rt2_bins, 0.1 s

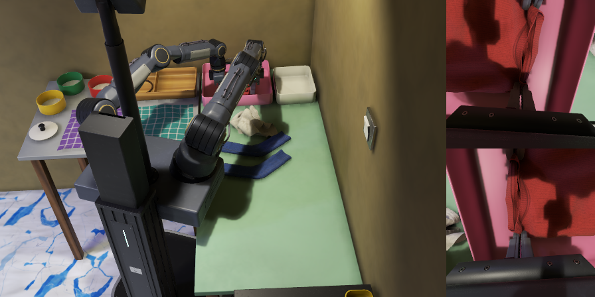R 687 -171 28, 0 6 -100, 94 33 2, 3. L 644 -38 25, -3 -6 -100, -94 -33 5, 3. Base. Camera -1040 -708 1368, 68 28 -68, 33 -94 -6

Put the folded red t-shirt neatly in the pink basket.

0 128 128 128 129 127 128 255 128 128 128 128 128 128 255 128 128 128
